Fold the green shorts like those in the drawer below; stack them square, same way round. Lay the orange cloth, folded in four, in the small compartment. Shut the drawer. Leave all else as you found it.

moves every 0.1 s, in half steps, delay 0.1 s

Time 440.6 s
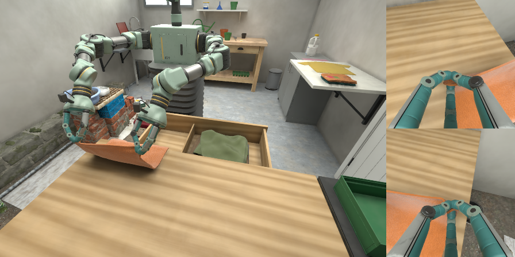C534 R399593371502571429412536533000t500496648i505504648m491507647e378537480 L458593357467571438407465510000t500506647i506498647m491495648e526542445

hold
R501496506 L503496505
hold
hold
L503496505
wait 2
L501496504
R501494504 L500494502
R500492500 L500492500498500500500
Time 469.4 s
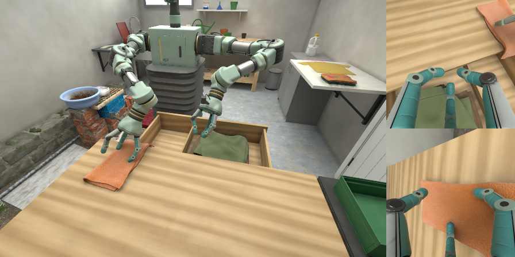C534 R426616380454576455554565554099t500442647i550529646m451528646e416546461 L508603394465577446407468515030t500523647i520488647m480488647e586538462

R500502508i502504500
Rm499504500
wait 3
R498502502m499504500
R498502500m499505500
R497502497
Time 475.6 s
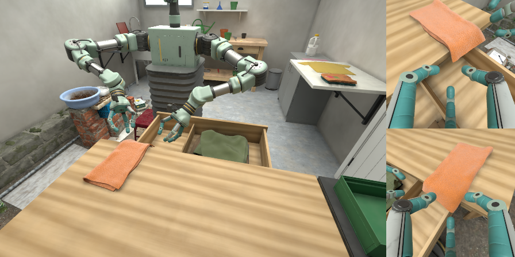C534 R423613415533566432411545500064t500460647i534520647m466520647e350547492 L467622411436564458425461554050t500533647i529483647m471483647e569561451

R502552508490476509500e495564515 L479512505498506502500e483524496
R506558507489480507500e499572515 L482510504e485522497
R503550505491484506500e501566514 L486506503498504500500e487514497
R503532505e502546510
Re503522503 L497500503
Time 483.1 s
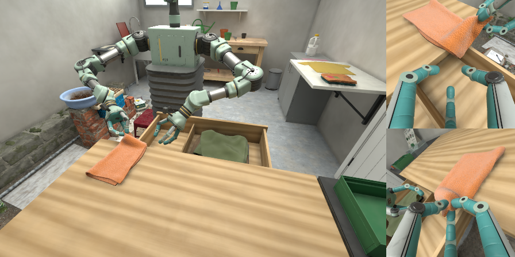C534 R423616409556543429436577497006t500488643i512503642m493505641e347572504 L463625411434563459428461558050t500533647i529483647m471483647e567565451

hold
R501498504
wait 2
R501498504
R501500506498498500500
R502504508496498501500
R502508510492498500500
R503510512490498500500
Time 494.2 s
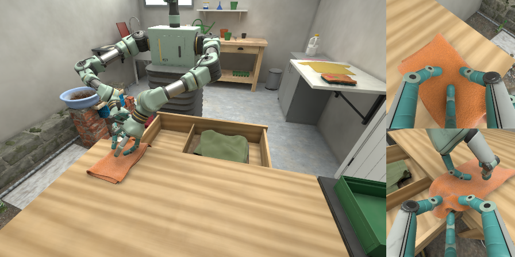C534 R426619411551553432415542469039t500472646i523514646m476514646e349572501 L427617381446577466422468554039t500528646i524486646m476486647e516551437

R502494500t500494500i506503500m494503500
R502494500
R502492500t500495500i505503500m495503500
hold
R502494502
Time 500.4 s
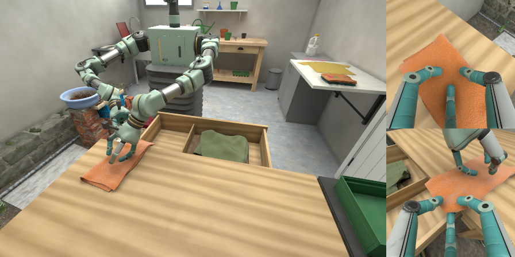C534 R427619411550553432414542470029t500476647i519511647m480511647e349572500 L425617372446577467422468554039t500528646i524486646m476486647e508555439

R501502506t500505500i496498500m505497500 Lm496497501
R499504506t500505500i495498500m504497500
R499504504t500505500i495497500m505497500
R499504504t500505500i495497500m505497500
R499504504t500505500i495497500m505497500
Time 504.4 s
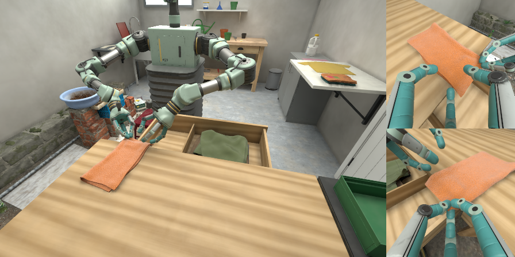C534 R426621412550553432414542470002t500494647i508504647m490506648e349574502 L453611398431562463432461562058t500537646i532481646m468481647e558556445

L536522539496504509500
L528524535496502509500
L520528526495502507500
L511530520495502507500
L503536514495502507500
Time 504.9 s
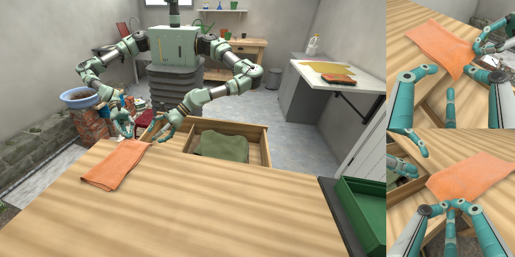C534 R426621412550553432414542470002t500494647i508504647m490506648e349574502 L459616405426556463436459565058t500537646i532481646m468481647e567565451

L498538509
L497538507497500505500
L497528505
L497518505
hold
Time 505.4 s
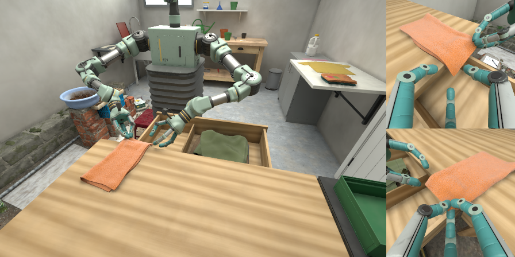C534 R426621412550553432414542471002t500494647i508504647m490506648e349574502 L459624406424553462438458566058t500537646i532481646m468481647e567573453

hold
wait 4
L498496500
Le492494494
hold
hold
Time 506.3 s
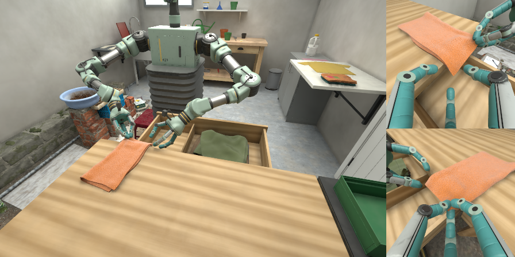C534 R426621412550553432414542471002t500494647i508504647m490506648e349574502 L458625406424553462438458566058t500537646i532481646m468481647e566573453

hold
L492496502
L483494498
L474492496
L473494492
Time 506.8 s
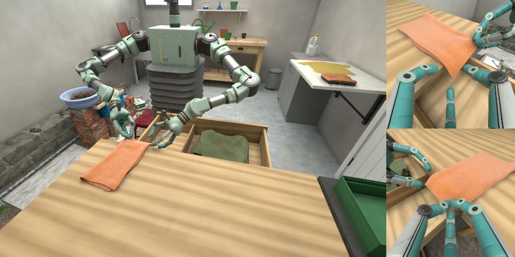C534 R426621412550553432414542471002t500494647i508504647m490506648e349574502 L456624405424553462438458566058t500537646i532481646m468481647e564573452

L473496492
L475496491
L474496494
L473496492
L475496489
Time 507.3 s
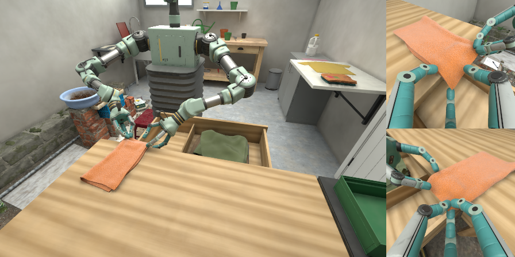C534 R426621412550553432414542470002t500494647i508504647m490506648e349574502 L450624403424553462438458566058t500537646i532481646m468481647e559573449

L475496491t500498500i498501500m502501500
L485494495t500496500i494503499m506504499
L494492501t500498500i497502500m503502500
L501488504t500495499i494504498m507504498
L503488505t500488497i486508495m514508495
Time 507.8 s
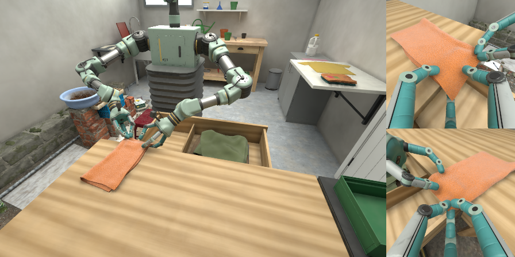C534 R426621412550553432414542471002t500494647i508504647m490506648e349574502 L447623402424553462438458566049t500534646i528484646m472484646e556573448

L503488505t500499500i498501500m502501500
L503488505t500493499i491505498m509505498e501486496
L505488505t500502502i504498503m496498503
L505490505t500496499i496502499m504502499
L505490505t500500501i503499502m498498502
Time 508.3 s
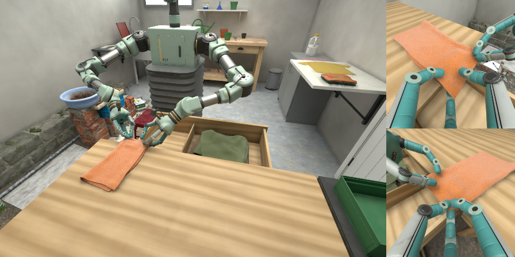C534 R426621412550553432414542471002t500494647i508504647m490506648e349574502 L448621402424553462438458566034t500527646i521488645m479488645e557571448

L505490505t500496499i495503498m506503498
L505488505t500487495i483510492m517510492
L505490505t500498501i498501501m502501501
L505492505t500500502m497499503
Lt500503504i505497505m495497505
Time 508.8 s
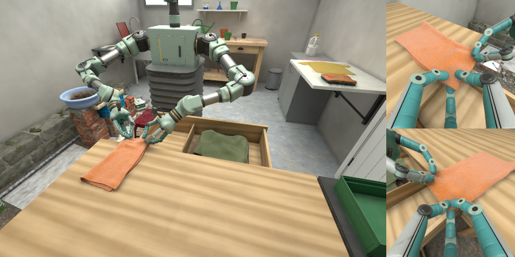C534 R426621412550553432414542471002t500494647i508504647m490506648e349574502 L449620403424553462438458566020t500521645i515492644m485491645e558570448

L503498505t500498501
L503500505t500496501i497501501m503502501
Lt500496500i498501500m502501500
L505498503t500492497i489506495m511506495
L503498503t500496500i497502500m503502500
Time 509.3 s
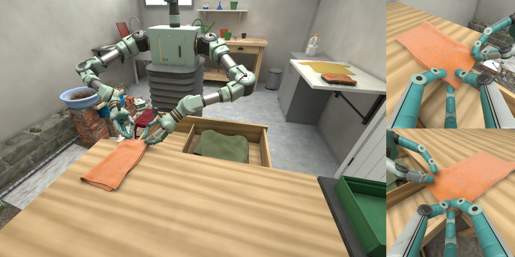C534 R426621412550553432414542470002t500494647i508504647m490506648e349574502 L450620403424553462438458566015t500516646i514492646m487492646e559570448

L505500505t500496501i497502501m503502501
L503502505m501501502
L505504505t500495500i496502500m504502500
L503504505t500494500i495503500m506503500
Lt500493499m506503499
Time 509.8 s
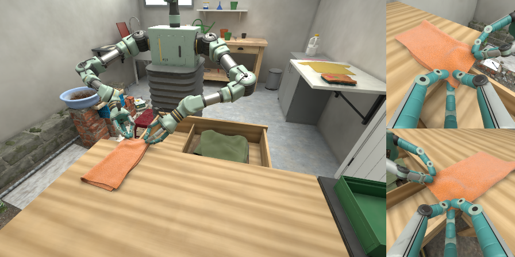C534 R426621412550553432414542470002t500494647i508504647m490506648e349574502 L451621404424553462438458566008t500512648i511494647m489494648e559571449

L503500503t500493499i494503499m507504499
Lt500495498i492504498m503502498
Lt500497498i492504498
Lt500485493i484509490m517511490
Lt500474484i471517476m532519476
Lt500465474i462522459m541524459
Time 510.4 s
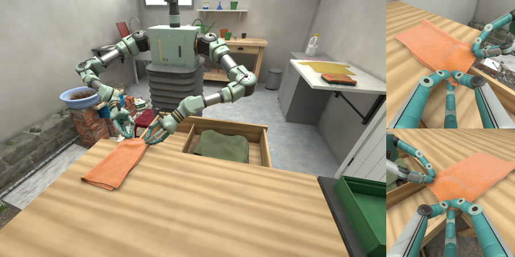C534 R426621412550553432414542470002t500494647i508504647m490506648e349574502 L451621404424553462438458566003t500509648i508495648m491494648e560571449

Li461522460m541524459
hold
L501498504m540524460
hold
R501496504500500498500 L501496504502498502500
R500494502501500496500 L500494502505498503500
R500490502505500493500 L500490502507496505500
R500484500506502490500 L502486500509496504500
R500480500509504488500 L502480502513494505500
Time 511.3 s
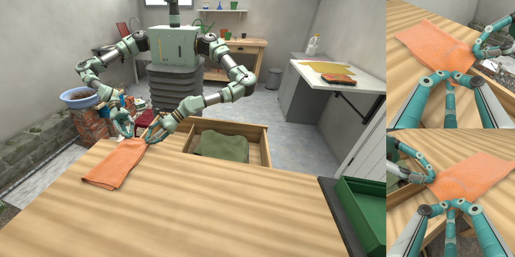C534 R426620412551553432416546471002t500494647i508504647m490506648e349573502 L451620404424553462437454563002t500508647i508495648m491494648e560571449

R502478500512504483500 L502476500516492509500
R502474498514504480500 L502472502521492510500
R502472498515506478500i461479461 L502472500523490511500i462522460
R502468498517506476500e495460487 L502468500525490511500
R502468500518506473500 L502468500525488513500
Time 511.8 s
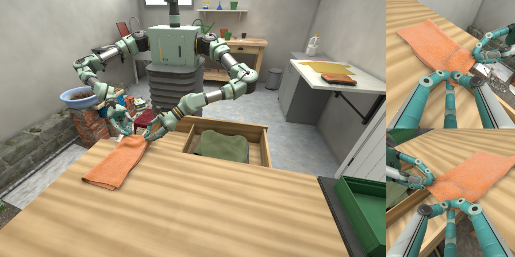C534 R426615411556552436422560480001t500494647i508503647m491506648e348568501 L451615403423553466437441551002t500508647i508495648m492494648e561567448

R502466498518506473500 L502466500525488513500
R502468498518506473500 L502466500525488513500
R502468498518506473500 L502466500525488513500e498474492
R502468500517506476500t500529477 L502468500525490513500e501474494
R502470500515506478500i462484463 L502472502523490511500e499480494
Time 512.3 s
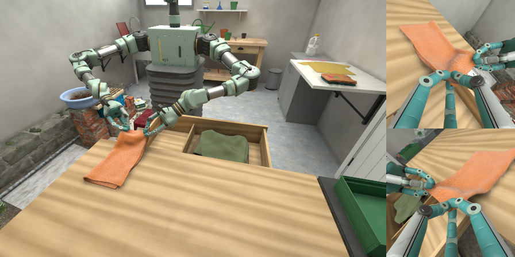C534 R426609410564548440436576493000t500496645i508498646m494508647e347560499 L451609403421552469439428533002t500509647i508496648m492494648e562562447

R504474501514504480500t500528478 L502474502521492510500
R504478501512504483500 L500476502518492508500
R502480502511502485500 L500480502514494507500
R502484502508502488500 L500484502510496506500
L501490504507496503500
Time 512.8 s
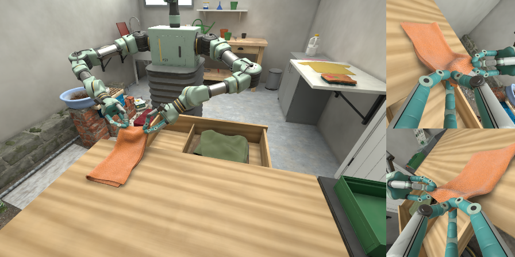C534 R426604409568545442446584502000t500496645i508498646m495508647e346561499 L452604402419551471443421520002t500508647i508496648m492494648e563560447

R503494503501502496500
hold
hold
hold
hold
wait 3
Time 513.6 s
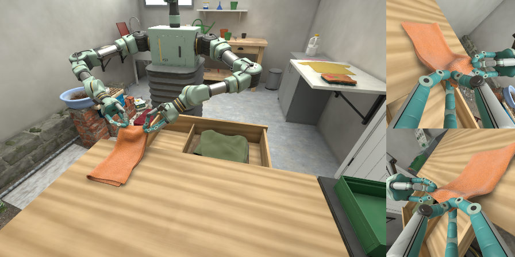C534 R426604409569544442447585503000t500496645i508498646m495508647e346561500 L452604402419552471443420518002t500508647i508496648m492494648e563560447

hold
L501496504
R502492502502500500500 L501494504
R502488502 L502490502502500500500
R504482499504500499500 L502484502504500499500
R504480499506500501500 L502478500506500499500
R503476497506500501500 L502474500506500499500
R505470497508500498500 L504470499506500499500
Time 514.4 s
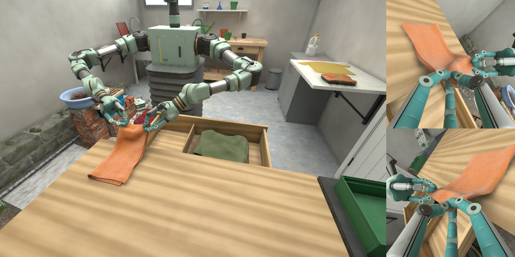C534 R427601409569546444448585505000t500496645i508498646m495508647e346559499 L452601402420553473442420516002t500508647i508496648m492494648e563557447

R505466497508500498500 L506466499508500498500
R507460496510500498500 L508460498510500498500
R507458496510500498500 L508456498510500498500
R507454496512500497500 L508454498512502497500
R507452496514500497500 L508452498512502497500
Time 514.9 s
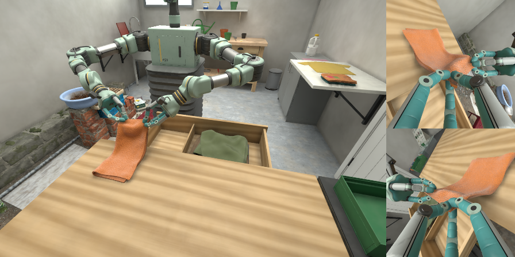C534 R428594407570548447449585511000t500496645i508498646m495508647e347554496 L454594401421556477441420510002t500508647i508496648m492494648e563552446

R507450496514500497500 L508448498514500497500
R507448496514500497500 L508446500514500497500
R508444498514500497500 L509444502514500497500
R508442500514500497500 L509444502512500497500
R511442504512500497500 L509442504512500497500
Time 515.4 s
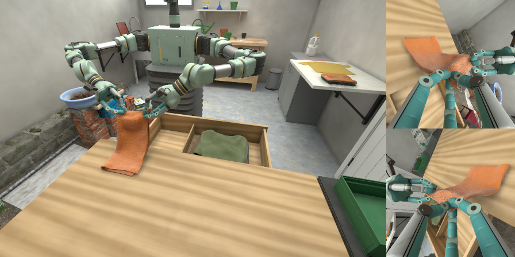C534 R429583406571552452451585520000t500496645i508498646m495509647e349547494 L455583400422560483439421503002t500508647i509496648m492493648e563545446

R511442504512500497500 L511442504512500497500
R512442506510500498500 L512440506512500497500
R510442508512500497500 L512442506510500498500
R510442510510500500500 L510444508510500498500e496466499
R510444510510500500500 L510446510510500498500e494464499
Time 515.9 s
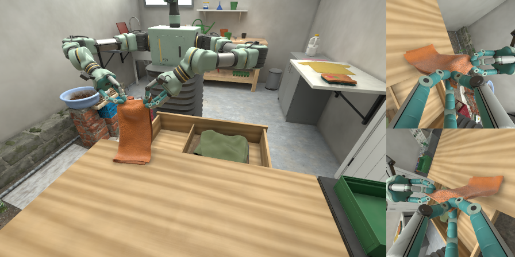C534 R431571407572554457453584527000t500496645i508498646m495509647e350540492 L458571401423562488437422496002t500508647i509496648m493493648e563538446

R510448510510500498500e510466491 L510448510510500498500
R511454512510500498500 L511452512510500498500
R509456512508500498500 L509454512508500498500
R509458514506500499500 L507458515506500499500
R508464519 L508466519506500499500
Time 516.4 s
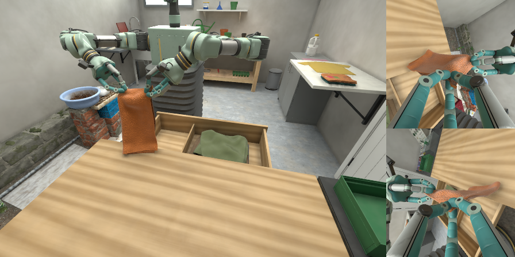C534 R434562409572556460454582533000t500496645i508498646m495509647e351532491 L460562403424564491436423491002t500508647i509496648m493493648e564531446

R509466521504500499500 L509466521
R507472521 L509470521
R506476519502500500500 L507474521502500500500
R506482517502500500500 L506480517502500500500
R503484514 L504484516
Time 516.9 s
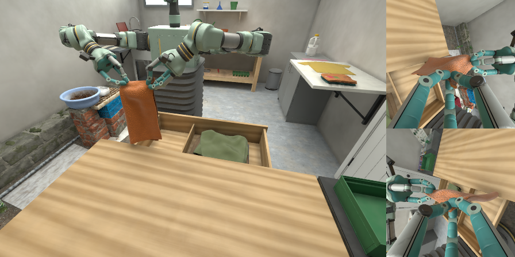C534 R435556413573557461454582534000t500496645i508498646m495509647e351529492 L461556407424565493436424490002t500508647i509496648m493493648e566528448

R503486512502500500500 L503488512502500500500
hold
hold
R501496504
hold
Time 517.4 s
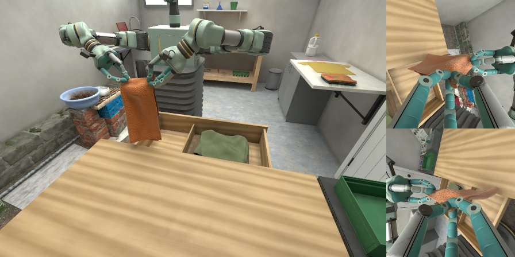C534 R435555414573557462454582535000t500496645i508498646m495509647e350528493 L462555408424565493436424489002t500508647i509496648m493493648e566527448

hold
hold
hold
R499498504
hold
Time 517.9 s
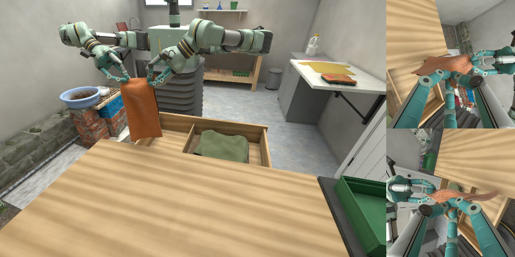C534 R436554414573557462455582535000t500496645i508498646m495509647e350528493 L462555408424565493436424489002t500508647i509496648m493493648e566527448

hold
hold
hold
hold
hold
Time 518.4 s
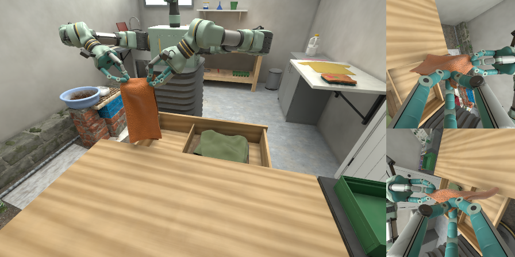C534 R435555414573557462455582535000t500496645i508498646m495509647e350528493 L462555408424565493436424489002t500508647i509496648m493493648e566527448

hold
hold
hold
hold
hold
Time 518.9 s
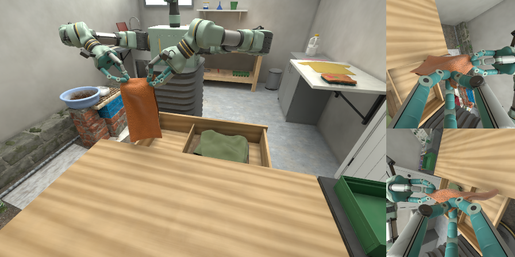C534 R435555414573557462455582535000t500496645i508498646m495509647e350528493 L462555408424565493436424489002t500508647i509496648m493493648e566527448

hold
hold
hold
hold
hold
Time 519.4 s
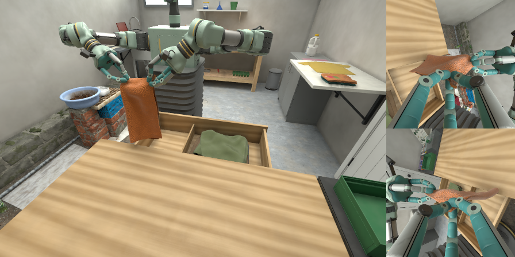C534 R435555414573557462455582535000t500496645i508498646m495509647e350528493 L462555408424565493436424489002t500508647i509496648m493493648e566527448

hold
hold
hold
hold
hold
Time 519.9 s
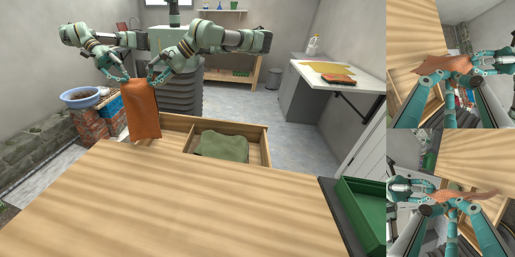C534 R435555414573557462455582535000t500496645i508498646m495509647e350528493 L462555408424565493436424489002t500508647i509496648m493493648e566527448

hold
hold
L501496504
R501496506 L501496506
R502498510 L502496510
R501498514 L503498512
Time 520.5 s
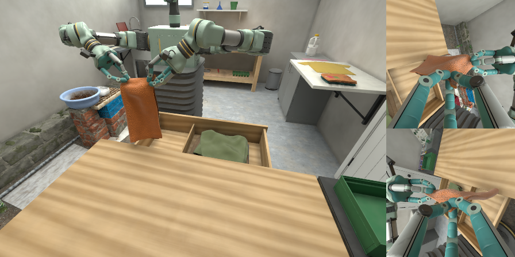C534 R436554414573557462455582535000t500496645i508498646m495509647e350528493 L462555408424565493436424489002t500508647i509496648m493493648e566527448

R502498516 L504498516
R502498518 L504498518
R503500522 L505498521
R503502524 L505500521
R503502524 L505502523
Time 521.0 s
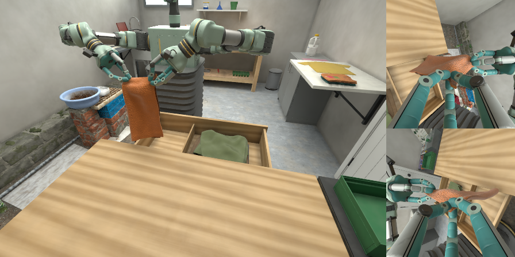C534 R436555418573557462454582535000t500496645i508498646m495509647e349528495 L463555412424565493436424489002t500508647i509496648m493493648e568527450

R505504523 L505504523
R505506521 L505506521
R504508519 L504508519
R502514516 L504512516
R501520512 L503518512
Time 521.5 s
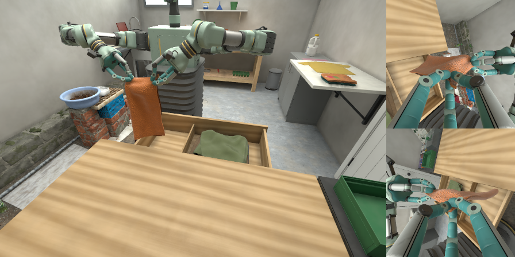C534 R437557422573557462455582535000t500496645i508498646m495509647e347528497 L464557415424565493436424489002t500508647i509496648m493493648e571528451

R500528510 L500526508
R502532508 L501532506
R501530504498500500500 L501532504
R500524498 L500524500
R497518488 L497518488498500500500
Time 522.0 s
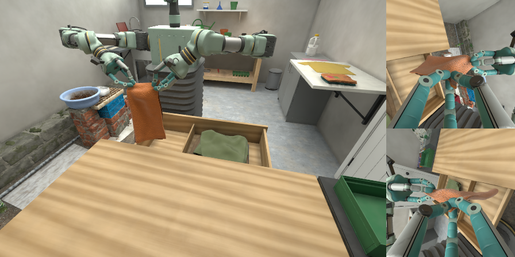C534 R437563422573557461454582535000t500496645i508498646m495509647e346531497 L464563416424565493436424489002t500508647i509496648m493493648e571532451

R493514477496500501500 L495512477
R490508465 L491510463496500501500
R488506458494500501500 L490506457496500501500
R490504455 L490504455494500501500
R490504457494500501500 L490502457494500501500
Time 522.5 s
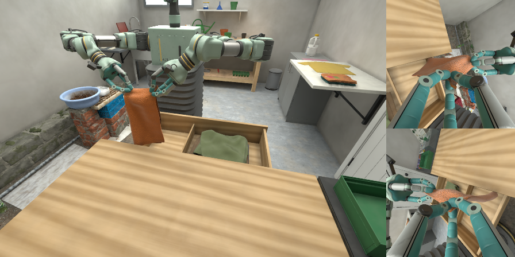C534 R435566415573556460454583532000t500496645i508498646m495509647e349535494 L462566408424564492436423491002t500508647i509496648m493493648e568534448

R491502459494500501500 L491502461494500501500
R489500461492500502500 L491500461494500501500
R489500461 L491500461494500501500
R489500461494500501500 L491500461494500501500
R489502461494500501500 L491502461494500501500
